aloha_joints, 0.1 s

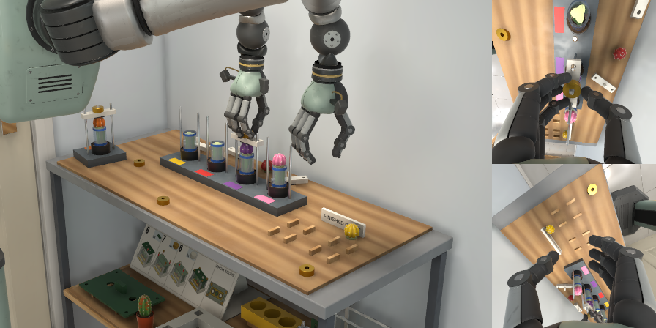R joints 109 33 -119 94 -71 16 -18, 558 -207 1058, -3 0 -100, -98 20 3, 47, tips 0 -33 145, 23 31 147, 0 32 147, -23 31 147. L joints 100 19 -117 80 -69 16 -16, 585 122 1004, -5 -1 -100, 98 21 -5, 28, tips 0 20 144, 23 -13 145, 0 -25 148, -23 -12 145. Torso joints 849. Base. Camera -301 -1345 1578, 48 80 -36, 86 -51 1
[1.747, 0.323, -2.038, 1.401, -1.204, 0.276, -0.278, 0.22, 0.000, 0.020, 0.144, 0.023, -0.013, 0.145, 0.000, -0.025, 0.148, -0.023, -0.012, 0.145, 1.904, 0.570, -2.072, 1.648, -1.246, 0.278, -0.317, 0.38, 0.000, -0.033, 0.145, 0.023, 0.031, 0.147, 0.000, 0.032, 0.147, -0.023, 0.031, 0.147, 0.849, 0.000, 0.000, 0.000]

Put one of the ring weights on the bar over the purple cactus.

[1.749, 0.324, -2.039, 1.401, -1.206, 0.278, -0.281, 0.26, 0.000, 0.024, 0.144, 0.023, -0.018, 0.145, 0.000, -0.029, 0.148, -0.023, -0.017, 0.145, 1.904, 0.570, -2.072, 1.649, -1.246, 0.278, -0.316, 0.37, 0.000, -0.033, 0.145, 0.023, 0.031, 0.147, 0.000, 0.031, 0.146, -0.023, 0.031, 0.147, 0.849, 0.000, 0.000, 0.000]
